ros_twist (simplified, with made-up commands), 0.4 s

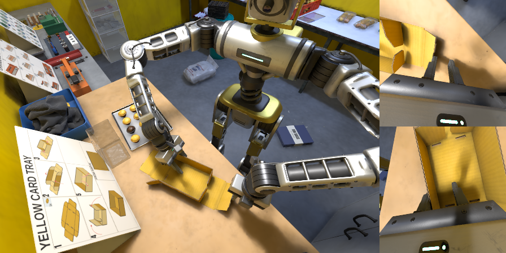R 439 -63 18, -7 49 -87, 99 15 0, 44. L 436 180 47, 3 -13 -99, -16 98 -13, 28. Base. Camera 669 180 689, -47 -40 -79, -60 80 -4

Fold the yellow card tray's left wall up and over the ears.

right_twist: {linear: {x: 0.000, y: 0.000, z: 0.000}, angular: {x: 0.00, y: 0.00, z: 0.00}}
right_gripper: {position: 0.044}
left_twist: {linear: {x: 0.011, y: -0.066, z: 0.006}, angular: {x: -0.11, y: -0.01, z: 0.00}}
left_gripper: {position: 0.030}
cmd_vel: {linear: {x: 0.000, y: 0.000}, angular: {z: 0.000}}
